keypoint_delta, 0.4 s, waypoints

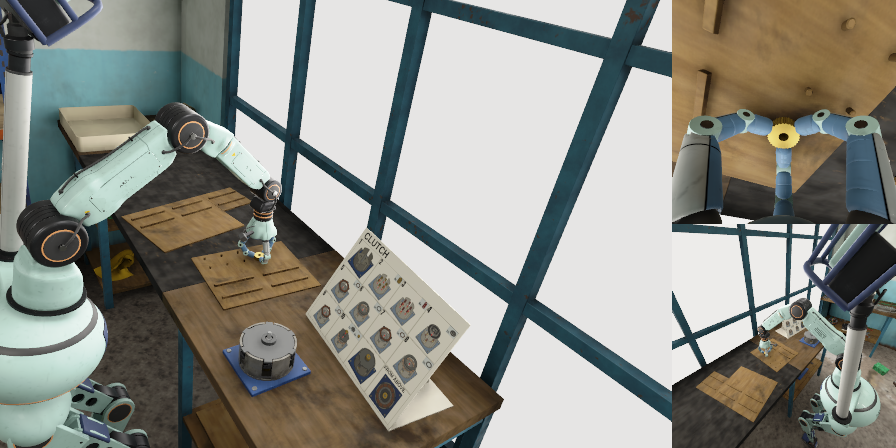R -113 913 1386, 0 100 0, -47 0 88, 28, tips 0 -22 131, 19 11 131, -19 11 131. Base. Camera 922, 7 48 88, 99 -15 0

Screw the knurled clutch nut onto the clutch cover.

R508464460494500513505500486t500505497i492496495m508496496 B500500500
